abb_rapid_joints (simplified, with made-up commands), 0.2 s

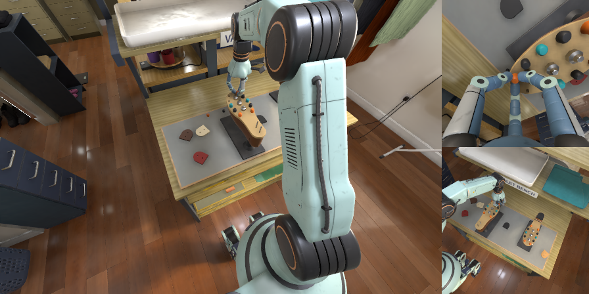R joints 14 31 73 2 68 -127, 558 -138 187, 0 -1 -100, -39 92 -1, 11, tips 0 -14 146, 12 7 146, -11 6 146. Torso joints 266. Base. Camera 36 181 661, 49 -22 -84, -41 -91 0
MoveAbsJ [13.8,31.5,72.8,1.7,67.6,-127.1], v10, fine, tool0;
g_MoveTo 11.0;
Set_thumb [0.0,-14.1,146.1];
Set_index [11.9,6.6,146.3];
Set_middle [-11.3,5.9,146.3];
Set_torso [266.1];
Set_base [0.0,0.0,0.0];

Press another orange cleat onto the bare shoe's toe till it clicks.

MoveAbsJ [13.8,31.4,72.8,1.7,67.7,-127.1], v10, fine, tool0;
g_MoveTo 0.0;
Set_thumb [0.0,-10.2,144.1];
Set_index [6.9,3.6,143.3];
Set_middle [-6.3,2.9,143.3];
Set_base [0.2,0.0,0.0];
